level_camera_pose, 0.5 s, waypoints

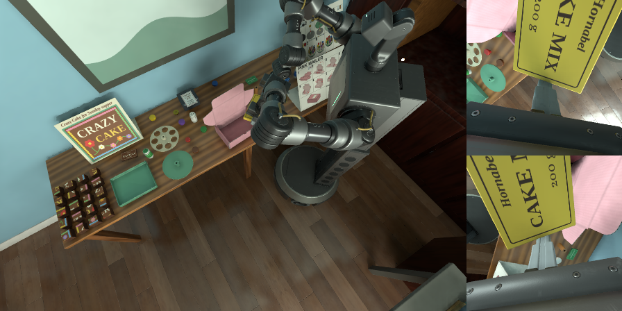R 115 903 746, -26 96 12, -88 -28 37, 0. L 45 902 581, -27 96 10, 88 29 -38, 0. Base. Camera 1219, -5 91 41, 100 6 0
R529726437474596512412472537000 L511726395473596510588529462000 B500500500

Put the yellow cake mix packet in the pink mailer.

R521744437483598511420480557000 L497743403482598511579521442000
